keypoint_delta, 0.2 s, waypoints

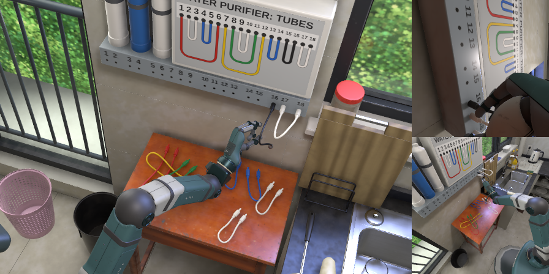R 221 1277 1065, 83 14 54, -9 -92 38, 16, tips 15 25 124, 15 70 126, 6 43 74. Base. Camera 1649, 3 78 63, 100 -4 0

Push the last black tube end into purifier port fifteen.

R498493501497548464504550487t500500500i500500500m499500500
